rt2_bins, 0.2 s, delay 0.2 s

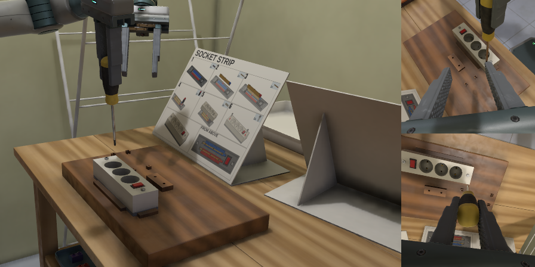R 524 -60 270, 8 14 -99, -22 97 12, 29. L 613 18 263, -26 -61 -75, -92 39 0, 56. Base. Camera 276 -952 463, 44 84 -32, 89 -45 5

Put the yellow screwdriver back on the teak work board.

0 132 119 124 129 96 199 218 128 128 128 128 128 128 143 128 128 128
